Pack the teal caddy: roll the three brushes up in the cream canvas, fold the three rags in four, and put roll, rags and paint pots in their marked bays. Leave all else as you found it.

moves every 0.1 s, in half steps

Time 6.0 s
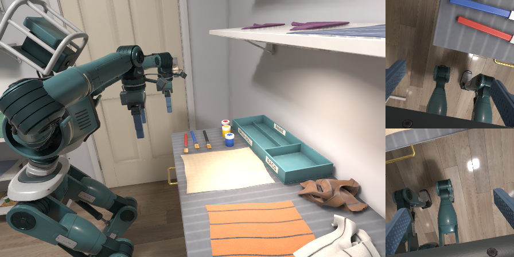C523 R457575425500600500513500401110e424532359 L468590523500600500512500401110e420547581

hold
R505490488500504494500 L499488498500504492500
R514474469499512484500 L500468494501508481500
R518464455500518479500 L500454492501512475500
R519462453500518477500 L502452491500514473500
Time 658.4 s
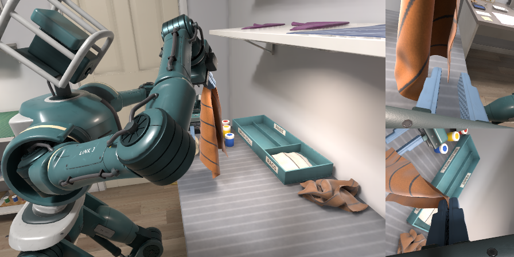C523 R513544425535570563518429569002e486539324 L500595437502530405400500498023e442575541

L501506483e510512493
L501506481
L499506484
L499504490
hold
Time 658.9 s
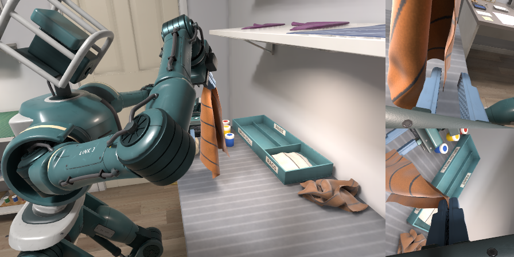C523 R513545425535570563518430569002e486539324 L500596434502530405400500498023e445577540

hold
hold
hold
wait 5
L500500500500500500477
hold
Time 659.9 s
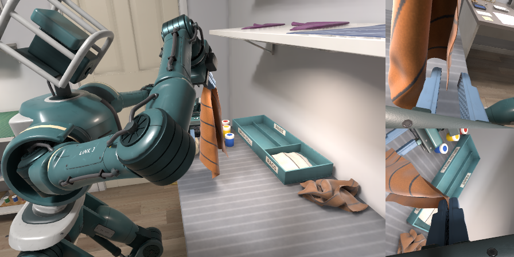C523 R513544425535570563518430569002e486539324 L500596434502531405400500498023e445577540

hold
hold
hold
hold
hold
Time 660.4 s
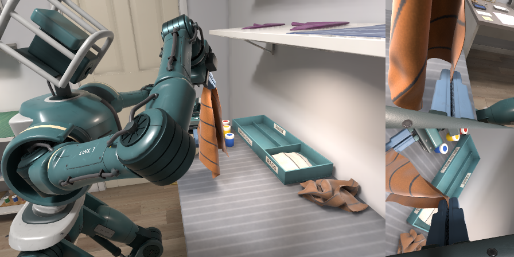C523 R513544425535570563518430569002e486539324 L500596434502531405400500498002e445577540

hold
hold
R505502494501504502500 L501486510508498498500
R510504491501510504500 L502474520515496495500
R511504488502512506500 L501470525519496494500
R511504488502512506500 L499470525520498496500
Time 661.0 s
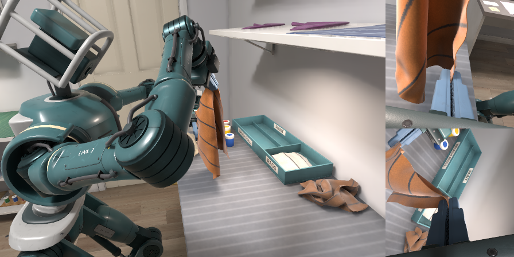C523 R515545423537570561525429566002e485540323 L500591438506541409400504496002e443571541

R511506488503512503500 L499470525518498497500
R511506488503512503500 L501470525517496495500
R511504488502512506500 L501470525517496495500
R511504488502512506500 L500470523519496494500
R511504488504512505500 L501474518519494492500
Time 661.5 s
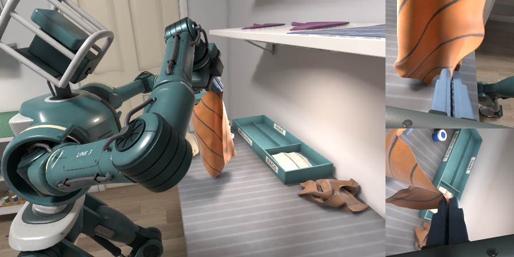C523 R518546420540571558535429562002e484540321 L500583444510554417401509494002e440562543

R509506489503510503500 L504476513520490490500e494466500
R510508491503508503500 L505478511519488488500e492464500
R510506491503508503500 L503478512519488488500e490466501
R509506489503508503500 L503478512519488488500
R509508489503508503500 L503478512519488488500
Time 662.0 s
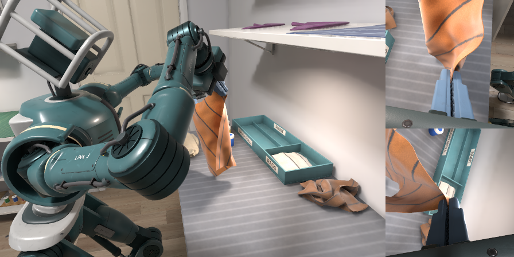C523 R521548417543570557543429555002e484541319 L501576448526568432404522485002e438554543

R512508490503508503500 L503476512519488488500
R512506490503508503500 L503476512519488486500
R510506491506508505500 L503478512519488488500
R509506489505508503500 L504478513519488488500
R511506488503508503500 L504476513521488487500
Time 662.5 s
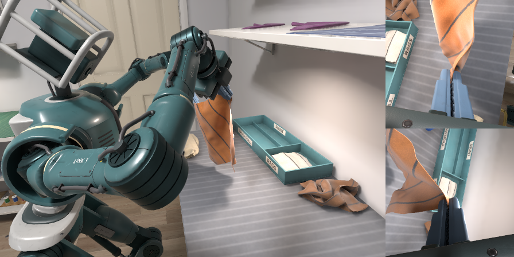C523 R523550414545569556549428549002e483543317 L502570452542575449409537480002e438546541

R510506491503508503500 L503476512519488488500
R510506491503508503500 L507480508517486489500
R510506491504508501500 L508484506518484490500
R510506493504508501500 L507486504518482490500
R510506493504508501500 L509484503517482489500
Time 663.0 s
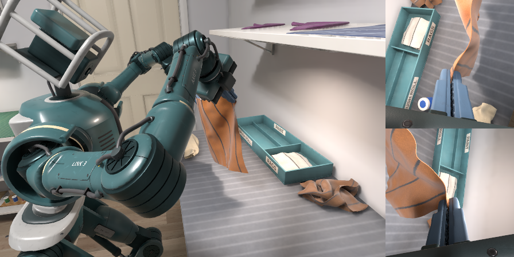C523 R526552412548568555554427543002e482545315 L504565454556577470417550475002e440538538

R510506493504506501500 L510484505516484489500e508462477
R510506493504506501500 L508484506516484491500
R510506491502508501500 L508484506516482491500
R508506491502508501500 L508484506518482490500
R508506493504508501500 L507484504518484490500
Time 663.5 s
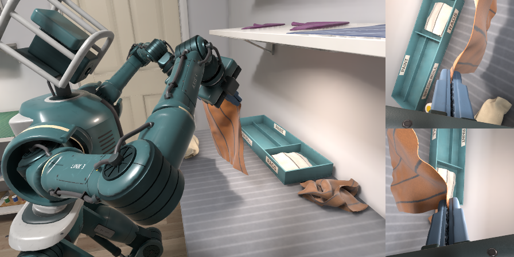C523 R529553410551567554557427538002e481546314 L506561455565575490426561471002e443529531

R510506493504508501500 L507482504516484491500
R510506493504508501500 L510482505516482491500
R510506493504506501500 L508484506517482489500
R510506491502506501500e494498493 L507484504517484489500
R510506493502508501500 L507484504516484491500
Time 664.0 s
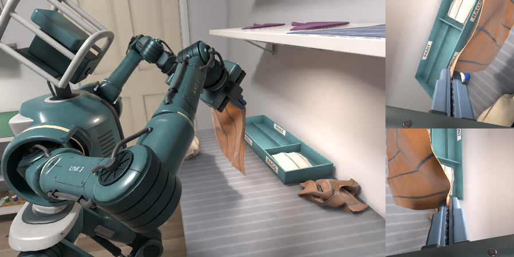C523 R532555408554565553560426530002e481547312 L508556457572567515438573471002e446520522

R515506500506504498500 L511494507512488492500
R520508504507500496500 L517504509508494493500
R521508508505498494500 L520508511505498494500
R521508508504498493500 L520508513505498494500
R521508508506496492500 L520508511507496494500
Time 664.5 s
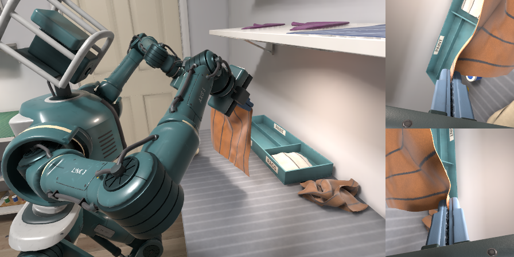C523 R536557409557561555557422527002e481550312 L513556459575562523443578473002e448519519

R521508508507496494500 L520510511507496494500e504496493
R521508508507498494500 L520510511507496494500
R519508509507498494500 L518508511507496494500
R519506507505498494500 L517508509505498494500
R519506507502500493500 L517506508502500493500
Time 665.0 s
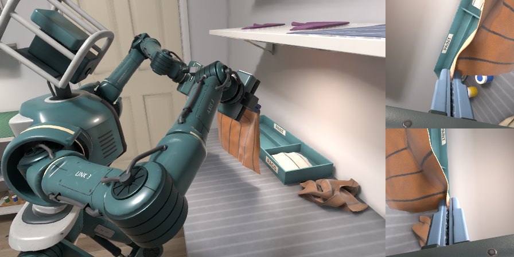C523 R543560411559554560551417525002e482553312 L518559462578556529449583476002e450519517

R517506509502500493500 L517506509502500493500
R517506509503500495500 L517506509503500495500
R517506508505500494500 L517506508503500495500
R514506506503500495500 L515506508503500495500
R512504505503500495500 L512504505503500495500
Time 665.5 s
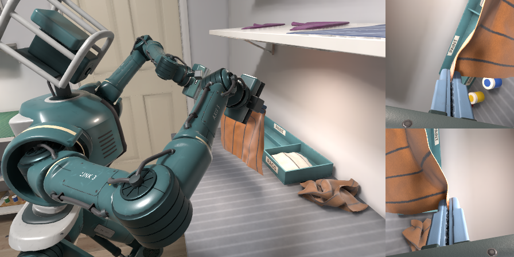C523 R547561413561550561547415523002e484555314 L523561464580552530453585478002e452521518

R507502504 L507502504
R505502503501502498500 L505502503501500498500
R505502503 L505502503
L502502501499500498500
hold
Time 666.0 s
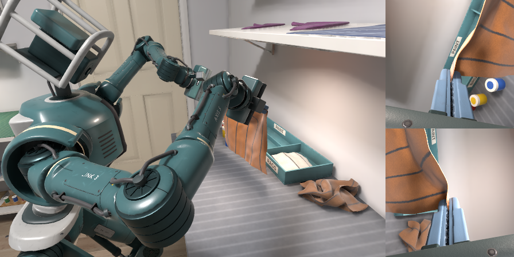C523 R548562414563548561545414522002e484556314 L524561465581550531455587479002e452522518

hold
hold
hold
hold
hold
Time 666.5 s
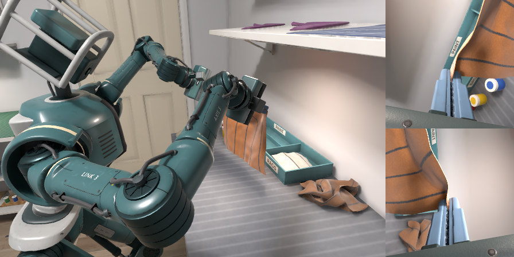C523 R548562414563548561545414522002e484556314 L524561465581550530455587479002e452522518

hold
hold
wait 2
R498506499 L498506499
R496512495 L494510500501500502500
R496514495499500502500 L492514500499500502500
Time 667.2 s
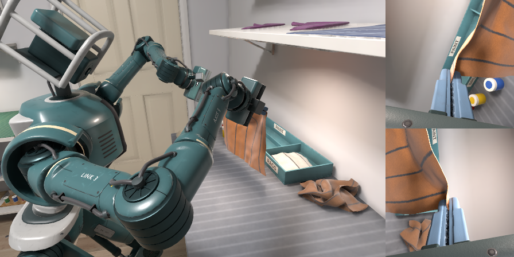C523 R548563414563548561545414522002e484557314 L523562465581550531455586479002e452522518

R494514495 L491514498499500502500
R488518493497500505500 L486518496497500505500
R481522491497500509500 L481522491497500509500
R478522490497500509500 L478524490497500509500
R480524489495500510500 L480524489497500509500
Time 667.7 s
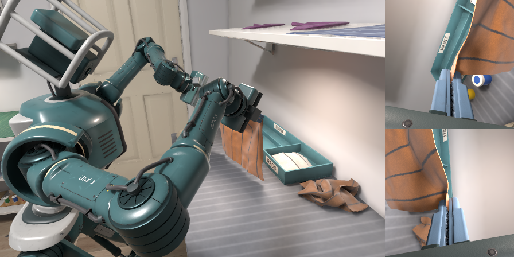C523 R544568412560553560550417524002e482558312 L519568464578556529449583476002e453523518

R480524489495498510500e491496492 L480522489495500510500e501498498
R478524490495498510500e491494490 L478522490495500510500
R474526489495500512500 L474526489495500512500
R471532488494500514500 L471532486494500514500
R471534486494500514500 L471534486492500515500
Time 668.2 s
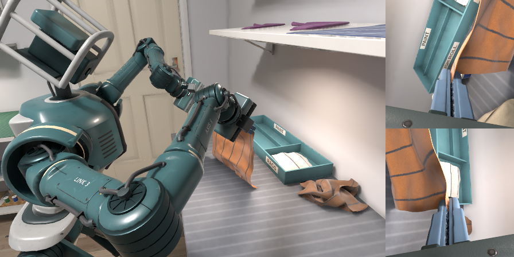C523 R538575409554562558558423528002e480557309 L513574461572564527442577473002e454524518

R471534486492500515500 L471534486492500515500
R471534486492500515500 L471534486494500514500
R469534486492500515500 L469534486494500514500
R468534484494500514500 L468534484492500515500
R468534484494500514500 L470532484492500515500
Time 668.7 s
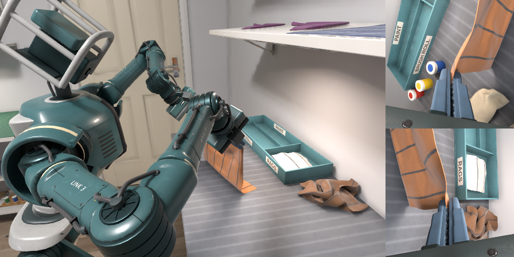C523 R529585404544573553568435533002e478559306 L504584456562576521431565467002e457527518

R471534486492500517500 L471532486492500517500e508506498
R473532487491500517500 L471534488492500517500e506506500
R473532487492500517500 L471532488492500517500
R471534488492500517500 L473532485492502517500
R473532487492500517500 L473532485492502517500
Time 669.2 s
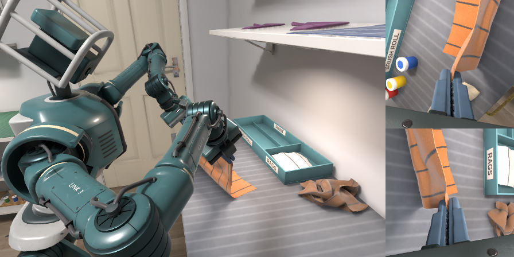C523 R521594401532582547577449537002e477560305 L496593453549586516422551463002e459529517

R473532487491500517500 L471532488491500517500
R471532486491500517500 L471532488491500517500
R471532488492500517500 L473532487492500517500
R471532488492500517500 L473532485492500517500
R473530487492500515500 L473528485492500515500
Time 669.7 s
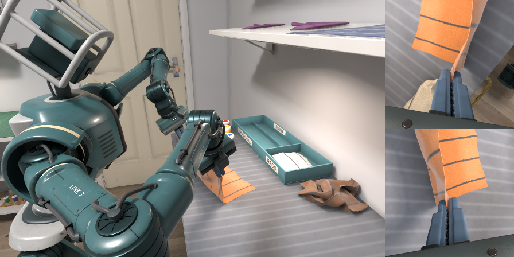C523 R513603397518590541585465540002e477562305 L489602449535593509415535460002e462534518

R483518492495500510500 L483518492495500510500
R495506497
L500500500
hold
hold
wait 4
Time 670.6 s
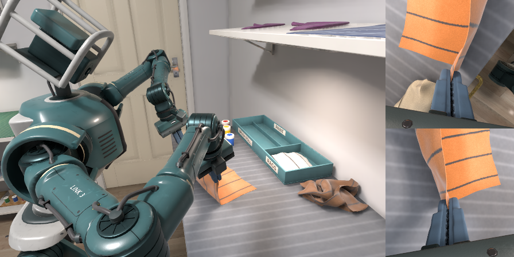C523 R511605396514591539586469541002e477562305 L486604448531595506414531459002e462536518

R510504505496500507500 L510504505498500507500
R518508511494500514500e524490526 L520508511494500514500
R523510514492500517500 L524510516491500517500
R522506512492500515500 L523508514492500515500
R520508511492500515500 L523508514492500515500
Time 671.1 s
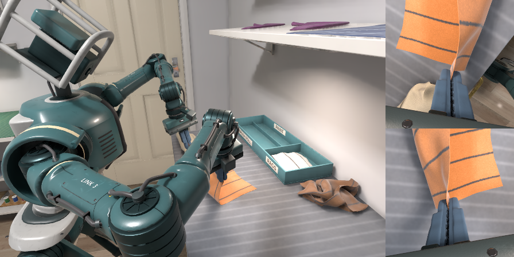C523 R515607398505594534588480542002e483561311 L490606450521598502411520458002e461540522

R520510513492500517500 L522510512492500515500
R520510511494500514500 L520512511494500514500
R517512508493500512500 L517514509495500512500e502510501
R517516508493500512500 L517514509495500512500
R517516509493500512500 L517514509493500512500
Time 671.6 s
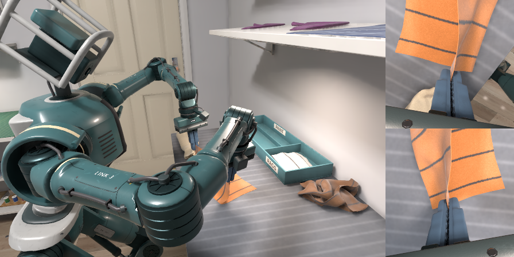C523 R520610401491596527590497543002e489562321 L496609453507600495410504458002e461545525

R517516508493500512500 L517516508493500512500
R514514506495500512500 L517514508495500512500
R515514508495500512500 L517514508495500512500
R515514508495500512500 L517514508493500512500
R515516508495500510500 L515516508495500510500
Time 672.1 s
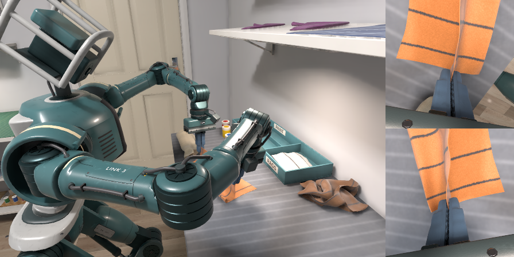C523 R525614403479595522590510543002e493563329 L501613455495599489410491458002e462550525

R512516505494500508500 L512516507497500509500
R510514505496500507500 L510516505497500509500
R510514505496500507500 L512514507496500507500
R512516505497500509500 L512514507496500507500
R512516505497500509500 L512514507496500507500
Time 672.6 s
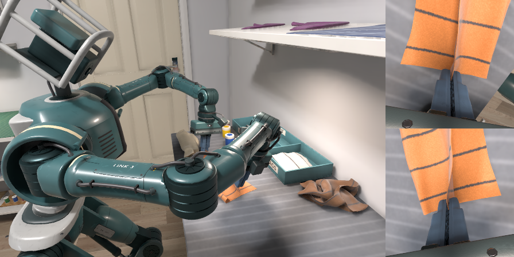C523 R528618405471594518589519542002e496566336 L505617457487598485411482458002e464554524

R512516505496500507500 L512514505496500507500
R512514505496500507500 L510514505497498509500
R510512505497500505500 L510512505
R507510504499500502500 L507512504499500502500
R505510503499500502500 L505510503499502502500
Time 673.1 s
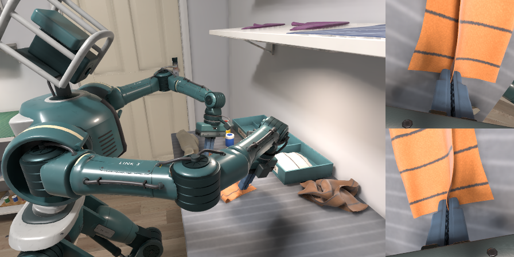C523 R531622406466593516587525542002e498568343 L507621459481597483412475458002e466557523

R505512503497500503500 L507510502499500504500
R505510503 L507510502
R507508502499500502500 L505508503499500502500
L502504501
R501502502 L502502501
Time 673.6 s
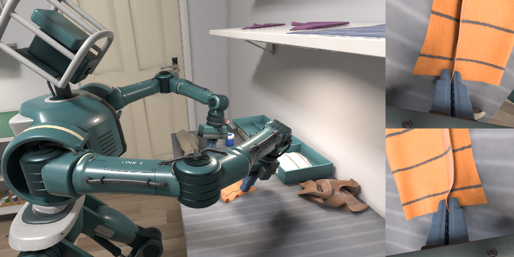C523 R532624406464592514587528542002e498569346 L509623459478596482413473459002e467559522

hold
L500500500
R500500500500500500510 L500500500500500500510
R500500500500500500507 L500500500500500500507
hold
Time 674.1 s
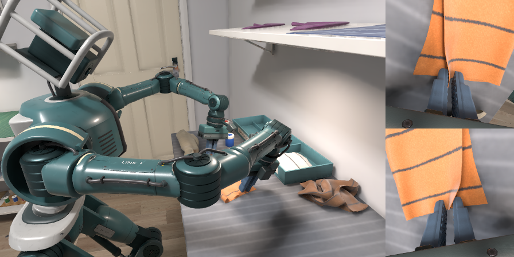C523 R532624407464592514587527542011e498569346 L509623459479596482413473459007e467559522

hold
R500500500500500500509 L500500500500500500508
hold
hold
hold
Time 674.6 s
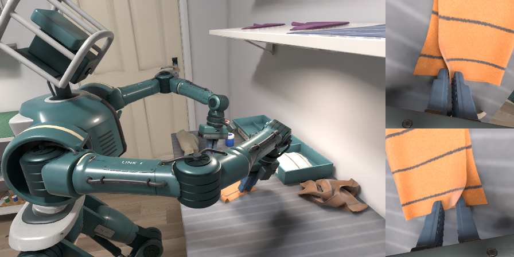C523 R532624407464592514587527542016e498569346 L509623459479596482413473459008e467559522

hold
hold
hold
R502494501 L502494501
R505488503500500500504 L505488503500500500504
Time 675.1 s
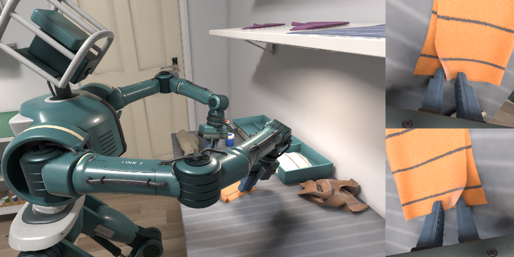C523 R532624407464592514587527542016e498569346 L509623459479596482413473459016e467559522

R505484503 L505484503e499486498
R504484501500500500505 L505484503500500500505
R505476503503500495500e500482494 L505476503503500495500
R505468503505500490505e497478482 L505468503505500490505
R504464501507500488500e495476476 L504464501505500488500
